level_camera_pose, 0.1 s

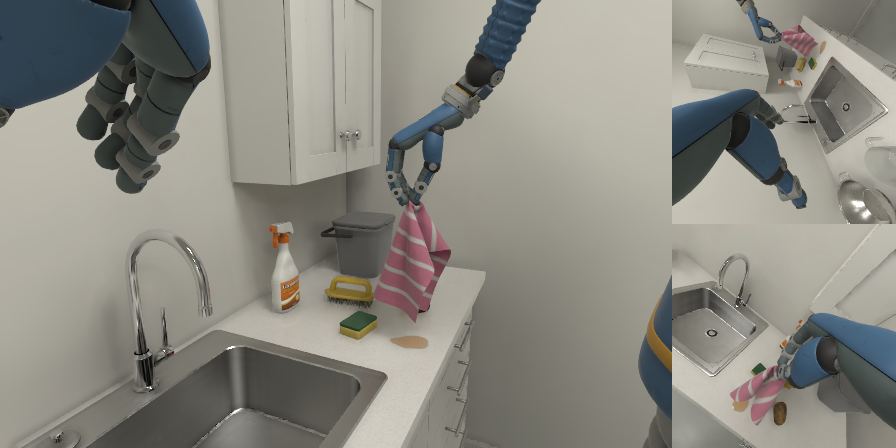R 184 174 1003, 0 100 0, -96 0 29, 0, tips 31 77 195, 37 101 198, 7 80 199, -22 88 194. L -204 31 282, -68 71 21, -29 0 -96, 154, tips 26 18 196, 36 -165 199, 7 -168 200, -22 -169 194. Camera 550, 0 23 97, 100 2 0
R546543501500600500404500529000t500500500i500500500m500500500r500500500 L449508320432571521471500404154t500500500i500500500m500500500r500500500

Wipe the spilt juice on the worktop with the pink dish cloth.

Rt499519491i500492498m500492496 Li500498500
